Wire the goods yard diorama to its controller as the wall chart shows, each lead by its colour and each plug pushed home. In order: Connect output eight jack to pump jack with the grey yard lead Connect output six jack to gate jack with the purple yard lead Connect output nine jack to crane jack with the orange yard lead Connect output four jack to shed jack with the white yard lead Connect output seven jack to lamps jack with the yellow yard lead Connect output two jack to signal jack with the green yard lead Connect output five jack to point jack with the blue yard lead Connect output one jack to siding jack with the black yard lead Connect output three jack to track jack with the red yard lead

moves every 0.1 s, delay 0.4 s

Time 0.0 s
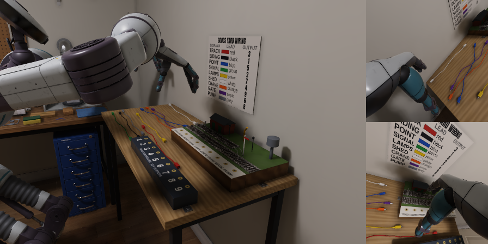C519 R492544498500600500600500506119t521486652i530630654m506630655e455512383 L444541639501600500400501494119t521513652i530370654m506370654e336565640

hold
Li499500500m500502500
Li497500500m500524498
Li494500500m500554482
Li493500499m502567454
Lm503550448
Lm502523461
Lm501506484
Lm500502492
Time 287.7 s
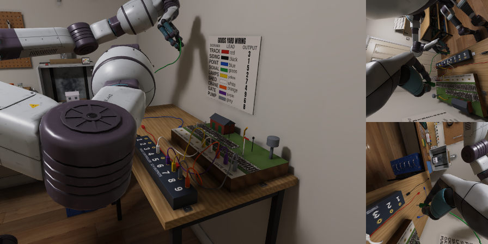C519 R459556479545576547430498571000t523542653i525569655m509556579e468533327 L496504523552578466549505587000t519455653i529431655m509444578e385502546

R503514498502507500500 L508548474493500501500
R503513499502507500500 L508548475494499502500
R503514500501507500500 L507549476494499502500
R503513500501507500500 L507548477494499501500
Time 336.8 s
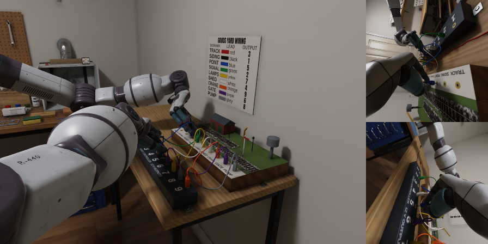C519 R481585444560572534473478594000t520547652i525572655m509556578e450533289 L509583486555572458548514587000t519453653i524428654m509444578e387563522

hold
hold
hold
hold
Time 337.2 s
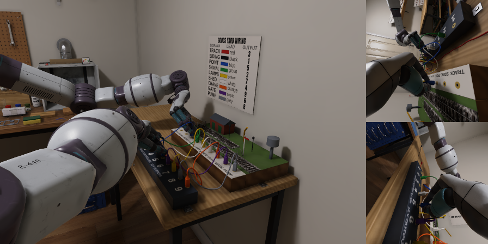C519 R481587444560572534473478594000t519547652i525572655m509556578e450534289 L509583486555572458548514587000t519453653i524428654m509444578e387563522

R501502500499500500500t506528488i505470487m500500501 L501502501499500501500t505471488i505529488m500500501
Rt506530487i505468485 L502502501498500502500t506469487i506530487
R501503500t506531487 Li506531486
Lt506469486i505532485
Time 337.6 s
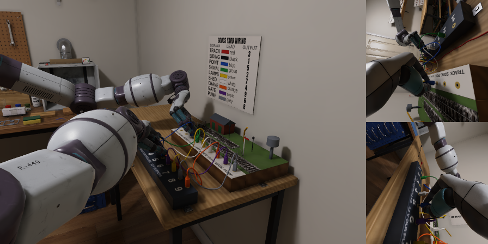C519 R481587444560572534473478594000t519547652i525572655m509556578e450534289 L509583486555572458548514587000t519453653i524428654m509444578e387563522

hold
R501504499 L501503501
R501506499 L501505501
R501508499 L501507501
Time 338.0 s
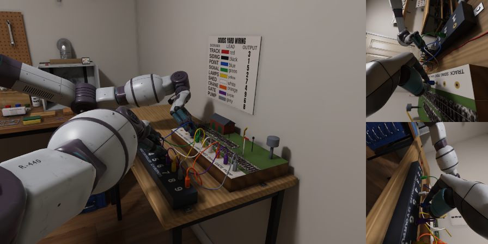C519 R481587445560572534473478594000t519548652i526572655m509556579e450534289 L509583487554572457547516587000t519453652i524428655m509444579e388563521

R502509499 L502509501
R502509498499500500500 L502509501
R502511498 L502510501
R503512498 L502511501
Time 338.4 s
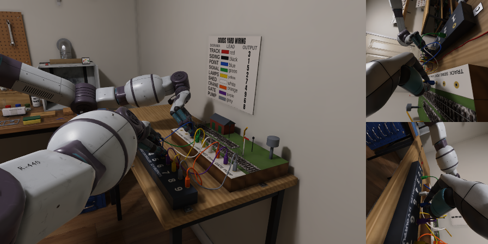C519 R481588444560572534473478594000t519548652i526572655m509556579e449535289 L509584487554572457547516587000t519452652i524428655m509444579e388563521

R503512499 L503512501
R504511499 L503513502
hold
hold
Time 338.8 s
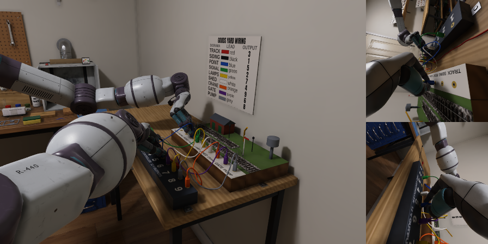C519 R481589444560572534473478594000t517549652i526572655m509556579e449536289 L509585487554572457548516586000t518452652i524427655m509444579e388563520

R503508499
hold
hold
R502504500 L501504499
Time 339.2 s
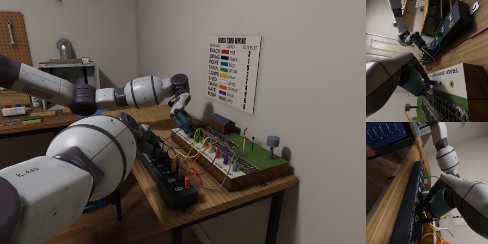C519 R481590444560572535473478594000t516549652i526572655m509556579e449536289 L509586487554572456548516586000t518452652i524427655m509444579e388563520

R501501502 L500500498
R501499502 L500498499
R501498501 L501497499
hold
L500498499
R500502500 L500502499
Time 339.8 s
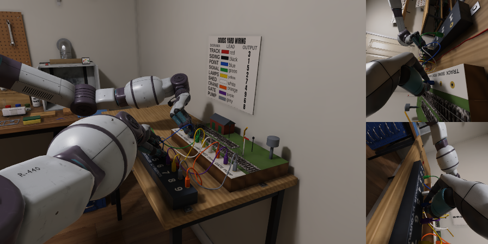C519 R481590444560572534473478594000t517548652i526572655m509556579e449536289 L509586487554572457547516587000t519452652i524428655m509444579e388564521

R500505500i504468485 L500505500t505470487
Rt507520492i502476490m500499503 L500505500t504479492i503523491m500500502
R501505500t505501499i499495497m500500507 Lt503498498i500505497m500501504
Rt505488501i498508500m499499512 Lt503511501i499493500m500501512
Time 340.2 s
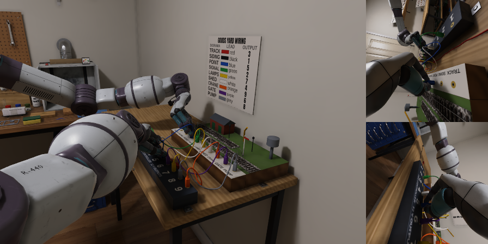C519 R481590444560573534473479594000t517548652i526572655m509556579e449536289 L509586487554572457547516587000t520453652i525428655m509444579e388564521

Rt506487501i499510500 Lt503513501i499490500
Rt505486502i499510501 Lt503513501i499490501m500500507
Rt502491501i499505500m500500503 Lt500506501i499495501m500500503
Rt503492501i500501500m500500503 Lt500501500i500499500m500500502
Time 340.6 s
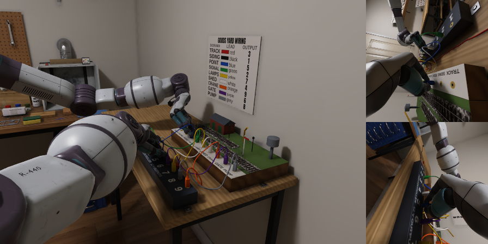C519 R481590444560572534473478594000t516546652i524573654m509555584e449536289 L509586487554572457547516587000t519454652i524427654m509445582e388564520

Rt503493501i500499500 Li500501500
hold
Rt504494502
hold
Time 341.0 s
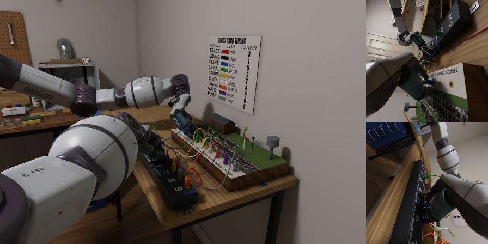C519 R481591444560572534473479594012t520537652i523582655m508555592e449536290 L509587487554572457547516587015t522467653i523417655m509446591e388564520

Rt505494502
R499502499t503497501i500499500 L499500501t500502500i500498500
R492500495t502499501m500500499 L491498506t500503500e491500509
R483497491t502506499i501493499m500500498 L482495513
R473491490t503515496i502485496m500499496 L474491523
R468486492500499500500t502522494i503479494m500499496e493496490 L471490530
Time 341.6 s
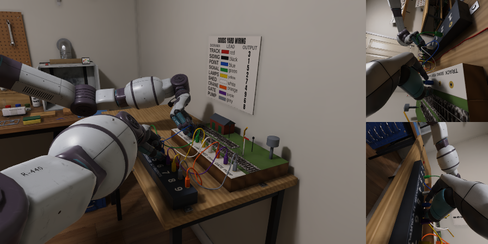C519 R481590444561572534473479594013t520535653i523581655m508554594e449536290 L509587487554572457547516587014t522466653i523418655m509445592e388564520

R468483503497495500500t500497501i499505501m500500501e505488501 L474489536500500500500
R473482514494490501500t499490503e517480514 L480491539501499500500
R479481523492486502500e526472525 L484491540501498500500
R483482527491483503500 L485492539501498500500
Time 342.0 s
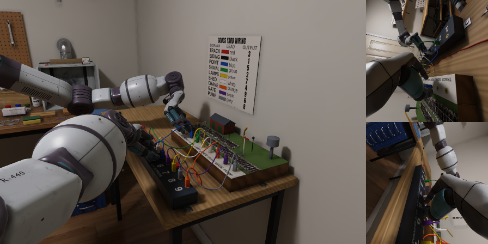C519 R471587441560572534473479594000t523547650i525567651m508554590e446535285 L499583495554572458547515587017t522469653i523416655m509445593e379565528

R485482529490482503500 L484491537501498500500
R485482530490483503500 L482490536502498500500
R485483531490483503500 L480489535502498500500e481492518
R487483531489482503500 L478489534502498500500e480492518
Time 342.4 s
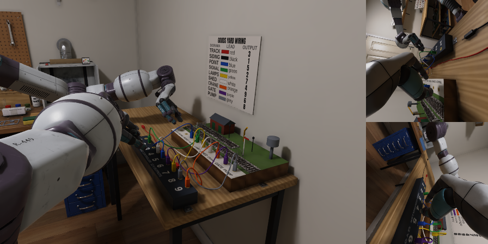C519 R461580448553577537456488589009t522538653i523579655m508554593e455525294 L491579512556573460545514588017t522469653i523416655m509445593e371563536

R487483531489482503500 L477489534501498500500e479493517
R487482531490483503500 L477489533501498500500e479493516
R486482531490483503500 L477489532501498500500e479493515
R486482531490483502500 L477488531502498499500
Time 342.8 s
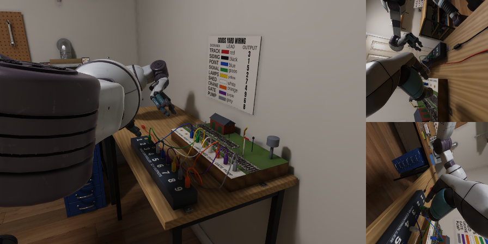C519 R454573461541583537435498576009t522537653i523579655m508554593e466511311 L482575527557574464542511590017t522469653i523416655m509445593e363560543

R486484532490483502500 L476489532502498499500
R488486533490483503500e508492558 L476489533501498500500
R490490534490483503500e506493559 L476489532501498500500
R492494536491483502500e503496561 L476489532502498500500
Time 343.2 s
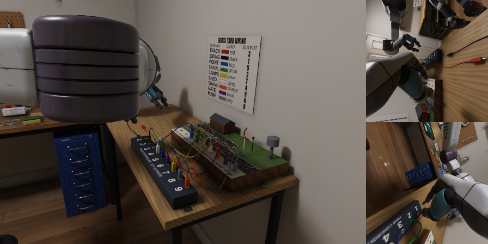C519 R447566473530589533418506557009t522537653i523579655m508554593e473503333 L472570541559574467539509591017t522469653i523416655m509445593e354557550

R494501536490483502500e499502565 L476491532502498500500
R498503537490483502500e495502566 L477486533501498499500
R501511536490483502500e492506564 L476489532501498500500
R504516535491484501500e488508565 L476490532502498500500
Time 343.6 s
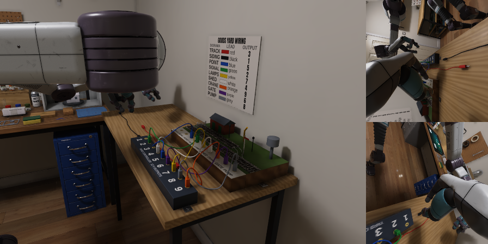C519 R442562487519595527406509533009t522537653i523579655m508554593e475502358 L461566554560574471537507593017t522469653i523416655m509445593e345555555

R507518533491484501500e484508564 L477488533502498500500
R507519531490483501500e480508563 L476488532502498500500
R507524530490483501500e475511566 L476490532501497500500
R507524530490484500500e470510565 L476488532501497500500
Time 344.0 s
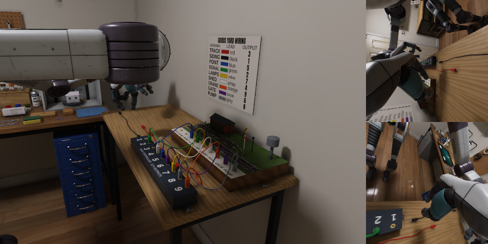C519 R442566502510598517401509507009t522537653i523579655m508554593e472504385 L451560568562574474534505594017t522469653i523416655m509445593e337550559

R507525526491484500500e466510562 L476487532502498499500e481479512
R505530521491484500500e464514558 L477490530502498500500e481478511
R503529513492485499500 L479489528502498500500e487483508
R502525505493488499500 L483491522e492490504
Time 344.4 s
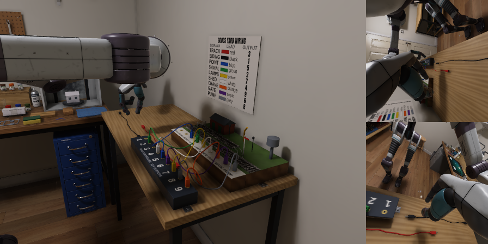C519 R444574515504600505402505481009t522537653i523579655m508554593e461509412 L441555582563574478530503595017t522469653i523416655m509445593e331544563

R502516500496493498500 L491496513501499500500
R502506499498498498500 L498498504
hold
hold
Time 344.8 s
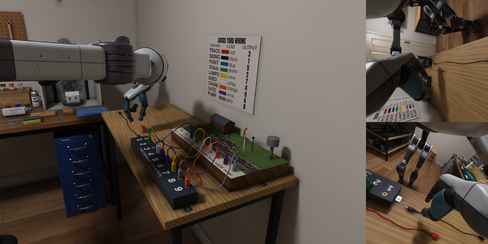C519 R445586520502600494409499460009t522537653i523579655m508554593e447515432 L431551594564575481528500596017t522469653i523416655m509445593e324537566

L500501500
hold
hold
hold
